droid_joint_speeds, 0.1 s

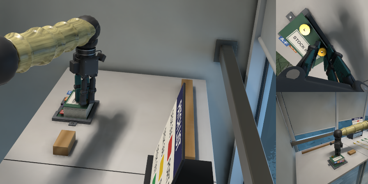R joints 116 48 74 126 -74 -84 -137, 572 -137 74, 0 -1 -100, 53 -85 1, 22. Torso joints 447. Base. Camera 699 -1526 698, 3 92 -39, 100 -1 6

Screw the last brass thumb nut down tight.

[0.00, 0.00, 0.00, 0.01, 0.00, 0.00, 0.01, 0.85, 0.000, 0.000, 0.000, 0.00]
